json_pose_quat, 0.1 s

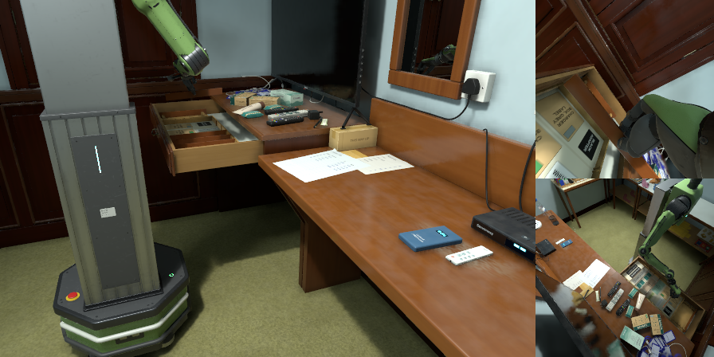R 485 -423 883, 25 -40 -88, 97 4 25, 0, tips 15 39 123, 23 54 125, 7 53 125, -10 43 56. Base. Camera -1404 -110 1226, 86 -32 -39, -35 -94 0
{"arm": {"position": [0.485, -0.423, 0.883], "rotation": [0.237, 0.690, 0.682, -0.053], "gripper": 0.000, "thumb": [0.015, 0.039, 0.123], "index": [0.023, 0.054, 0.125], "middle": [0.007, 0.053, 0.125], "ring": [-0.010, 0.043, 0.056]}, "base": [0.000, 0.000, 0.000]}

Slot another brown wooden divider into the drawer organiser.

{"arm": {"position": [0.487, -0.424, 0.883], "rotation": [0.235, 0.689, 0.683, -0.053], "thumb": [0.015, 0.054, 0.118], "index": [0.022, 0.047, 0.122], "middle": [0.006, 0.045, 0.121]}, "base": [-0.033, 0.000, -0.006]}
